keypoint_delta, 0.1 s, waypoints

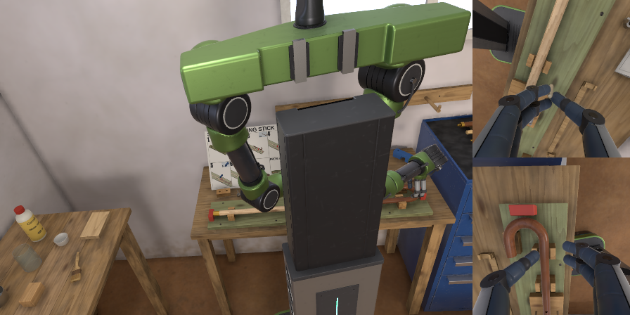R 572 1055 1045, 0 100 0, 3 0 -100, 35, tips 0 -27 145, 12 26 146, -12 26 146. L 192 1034 1128, 0 100 -4, -26 3 97, 0, tips 0 8 145, 12 -9 147, -12 -6 145. Base. Camera 1171, -9 60 80, 99 15 0

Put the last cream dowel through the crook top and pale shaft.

R500500500500500495499500504t500500500i500501500m500500500 L588508468501501499498500498t500496498i500505498m500500501 B500501500
